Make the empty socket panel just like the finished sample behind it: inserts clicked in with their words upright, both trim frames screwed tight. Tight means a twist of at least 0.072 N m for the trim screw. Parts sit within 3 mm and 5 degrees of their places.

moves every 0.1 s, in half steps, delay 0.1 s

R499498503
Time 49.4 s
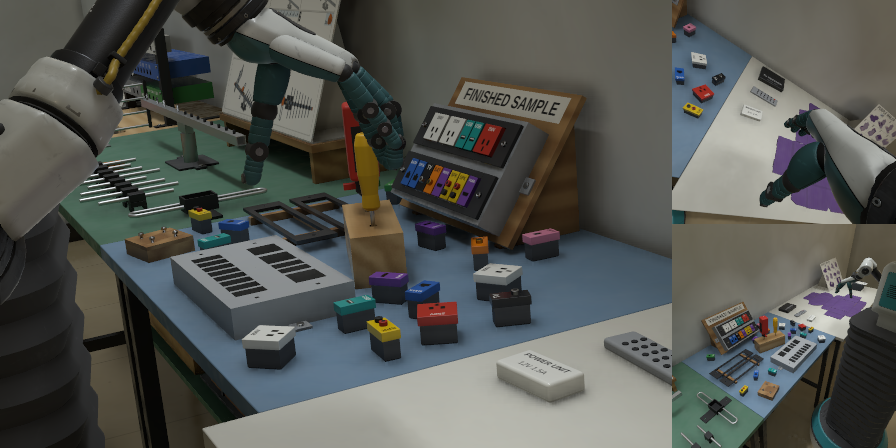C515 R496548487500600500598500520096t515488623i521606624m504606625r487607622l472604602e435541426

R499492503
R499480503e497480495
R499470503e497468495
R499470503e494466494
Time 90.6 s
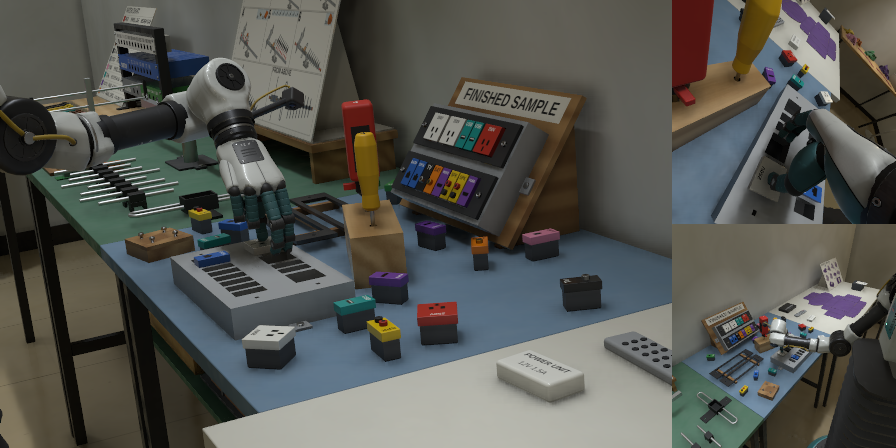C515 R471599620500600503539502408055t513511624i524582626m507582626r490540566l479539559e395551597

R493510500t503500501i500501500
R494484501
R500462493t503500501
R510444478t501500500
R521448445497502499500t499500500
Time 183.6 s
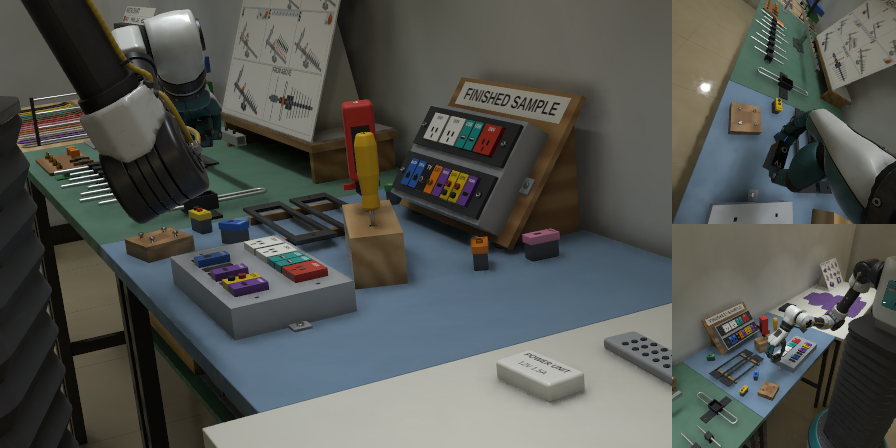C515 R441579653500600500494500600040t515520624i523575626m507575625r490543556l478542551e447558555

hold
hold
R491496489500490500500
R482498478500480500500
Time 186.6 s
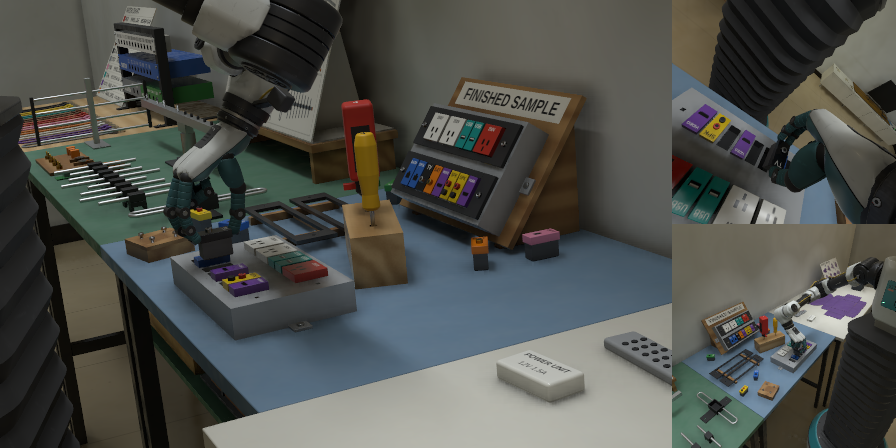C515 R453592611500600500408500460040t515520624i523575626m507575625r490543556l478542551e486525549

hold
hold
R497504499
R497512499498502501500
R497514499
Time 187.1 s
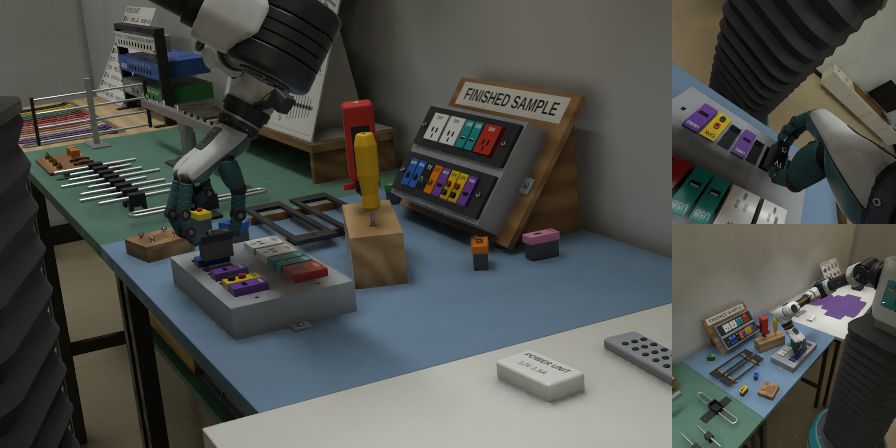C515 R453592611500600500408500460040t515520624i523575626m507575625r490543556l478542551e486526549

R500512500
R498510501
R498512501
R498524501
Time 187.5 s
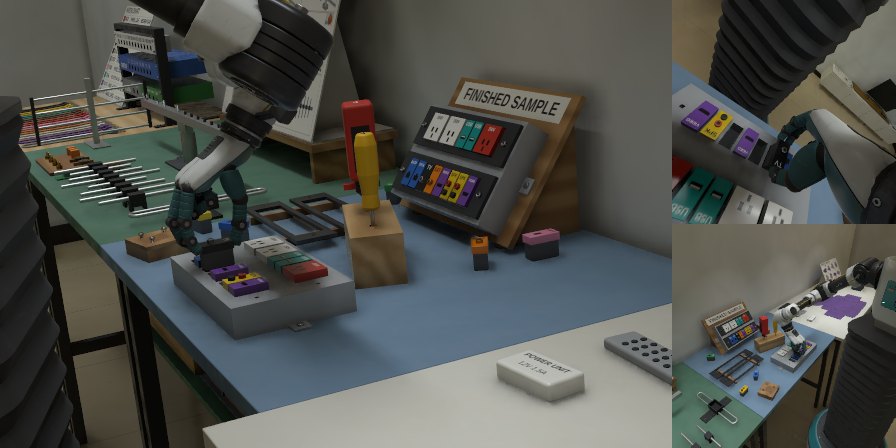C515 R453596611499600499408499461040t515520624i523575626m507575625r490543556l478542551e483530548

R497534499t500517497i500491498m499491498
R497526499499500498500
hold
hold
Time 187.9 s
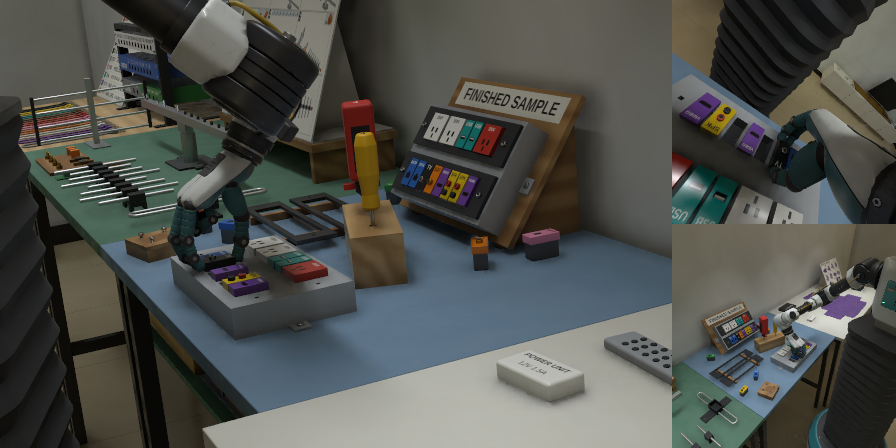C515 R453601611500600499408499461040t514519624i524574625m506574625r490543556l478542551e479535548

hold
R498498501t501509499i500496500m500496499
Rt500499500i500499500m500499500
R498496501t500498500i500502500m500502500
R498490501t500496500i500504500m500504500
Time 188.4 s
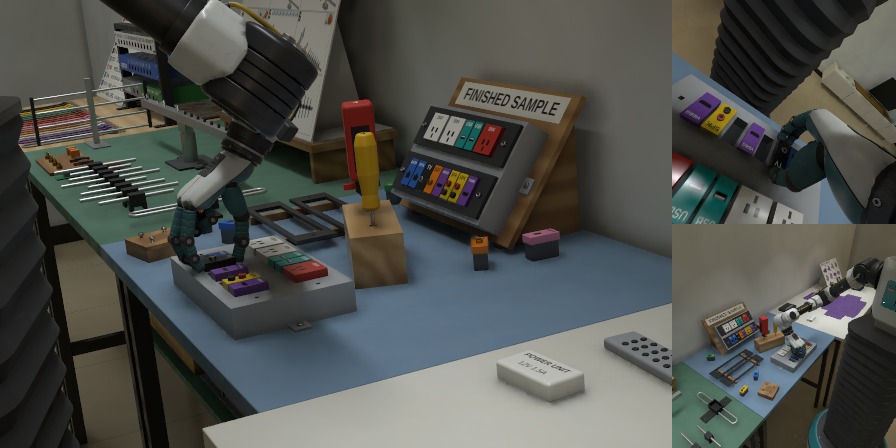C515 R453601611500600499408499461042t514518625i524575626m506575625r490543556l478542551e479536548

R498474501t500493500i500507500m500507500r500499502l500499501
R497462499t500494500r500496503l501497503
R481470493t501497500m500503500r500499505l500498505
R464486487501500502500i499501500r500499503
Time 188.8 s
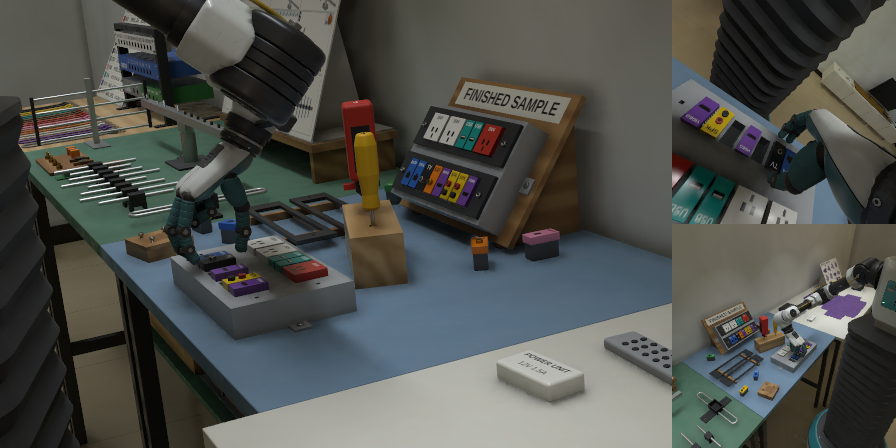C515 R453596611500600499408500461055t514511625i524581625m506582625r490541558l479539553e483531548

R456498485r500501505l500500502
R458502485502500499500l501500502
R472508489
R486514497r500500502l500500502
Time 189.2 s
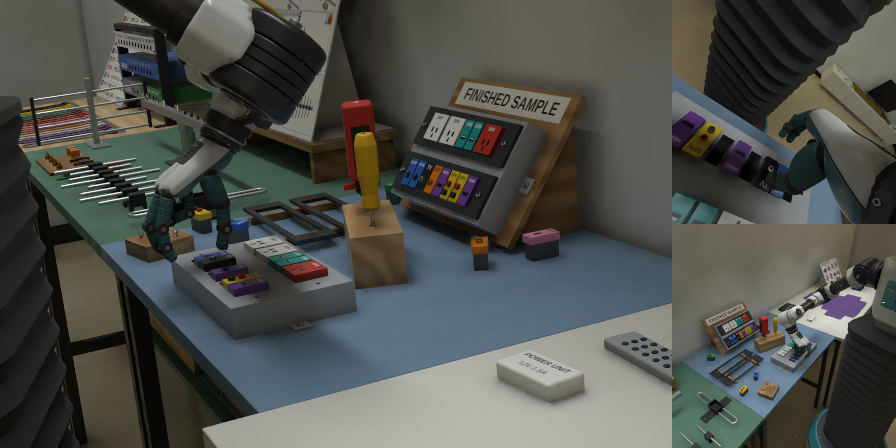C515 R445596608500600500408500461056t515511625i523582625m506582625r490541564l479539557e480534545

R497522502l500500502
R498526501
R500524500r500499501
hold
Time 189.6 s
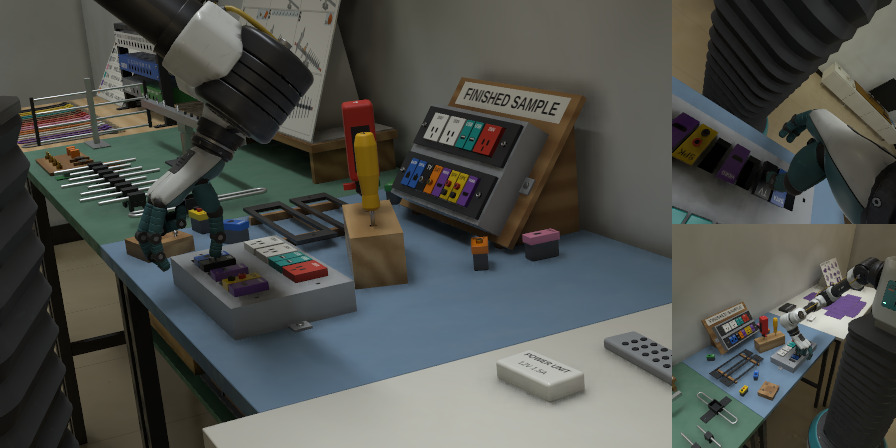C515 R444598608501600501408501461056t516511624i523582625m506582625r490541565l478539559e477537544

Rt499501501
R500518500
Rt499503501
Rt499504501
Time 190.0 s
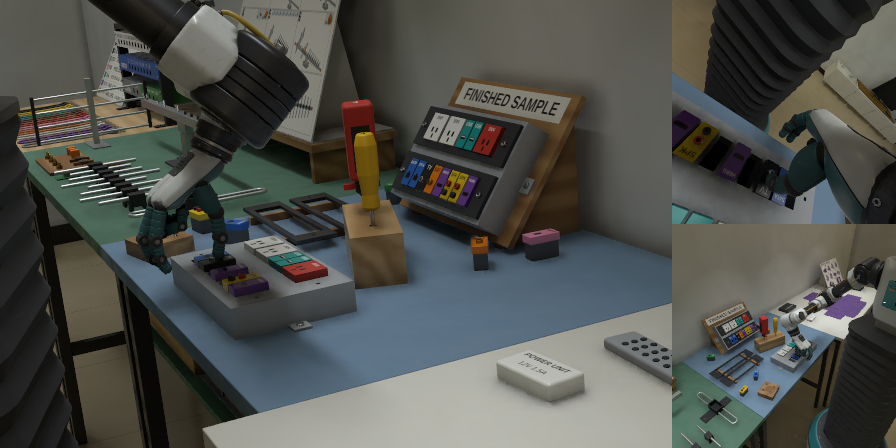C515 R444599608503600501408503461058t516509624i523582625m506582625r490540566l479539559e477538544

R499500498
R499474498
R499452510497504507500t500505500
R499444529499512505500
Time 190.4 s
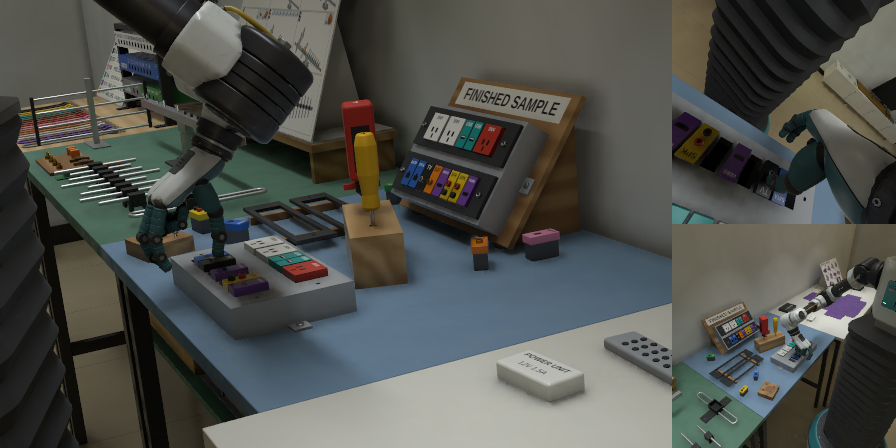C515 R445596608501600500408501461055t514512625i523582625m506582625r490540566l479539559e481532545

R503450563499526503500t500499500
R508462603500542500500
R511476634500554500500
R512488647500560500500
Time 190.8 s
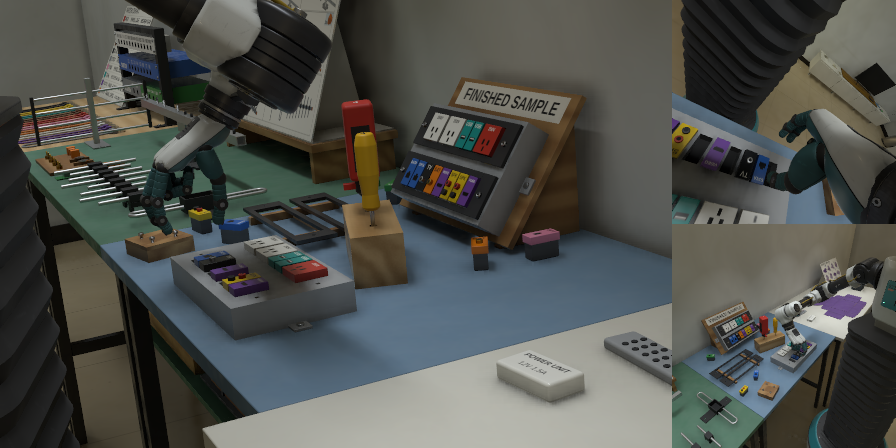C515 R446587623500600500402500482055t514512625i523582625m506582625r490540566l479539559e479535555

R512496652500562500500
R513498653502562499500
R513502649502562499500
R512506644501560497500
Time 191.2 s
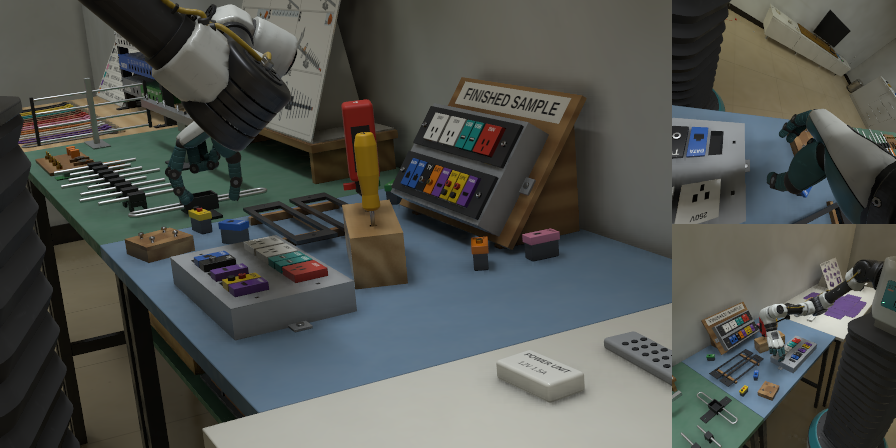C515 R449587654499600499403499525055t514512625i523582625m506582625r490540566l479539559e464544575

R510526625501552497500
R508552591502538496500
R506566552502524496500
R504556521
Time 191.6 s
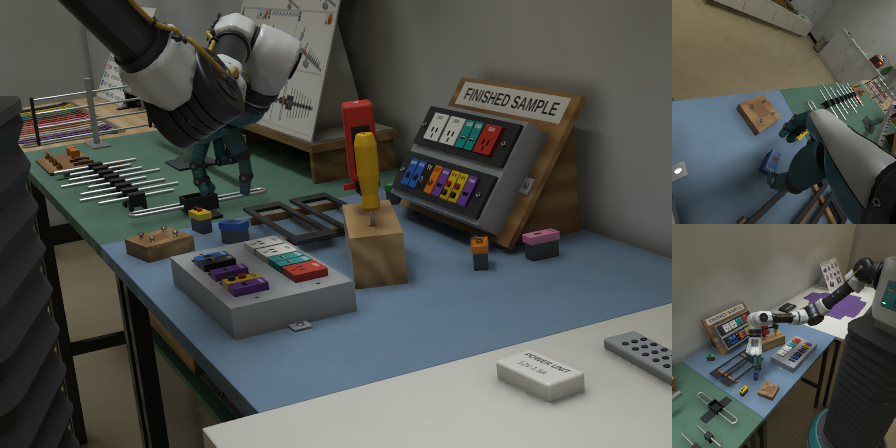C515 R451594677499600499416500555055t514512625i523582625m506582625r490540566l479539559e452544591

R499536503503504498500
R500516496
hold
hold
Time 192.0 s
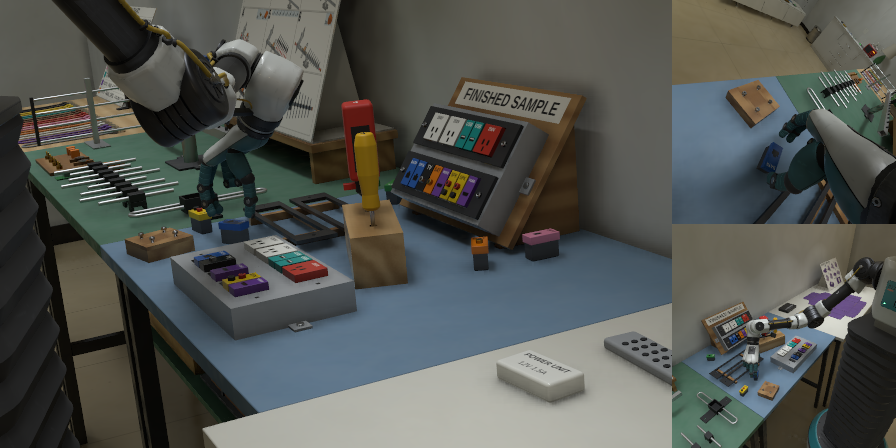C515 R452601678499600500418500557055t514512625i523582625m506582625r490540566l479539559e450544591

hold
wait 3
R498496497
hold
hold
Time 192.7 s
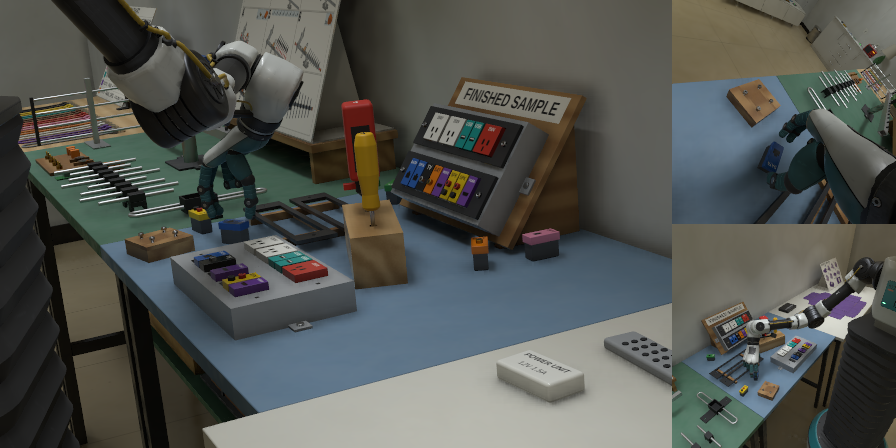C515 R452601678500600500418500557055t514512625i523582625m506582625r490540566l479539559e450544591

hold
R498504497
R498510497
R496516498
R497514499
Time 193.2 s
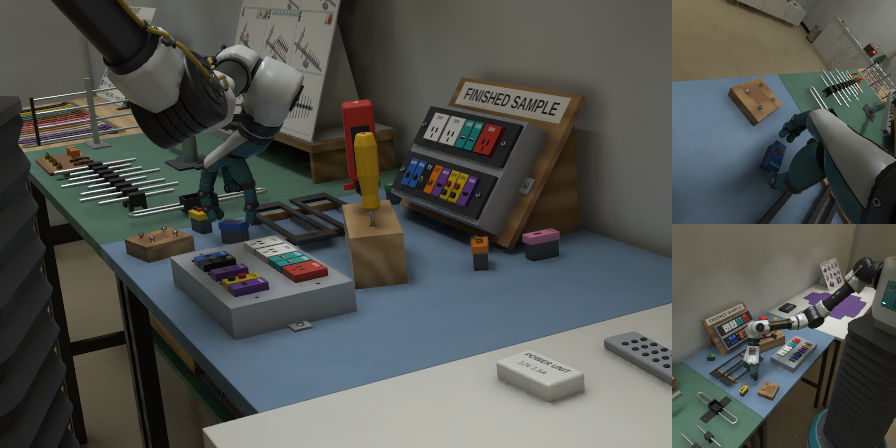C515 R452603678500600500418500557055t514512625i523582625m506582625r490540566l479539559e449545591

R496510498
hold
hold
hold
Rt501505500i500494500m500494500
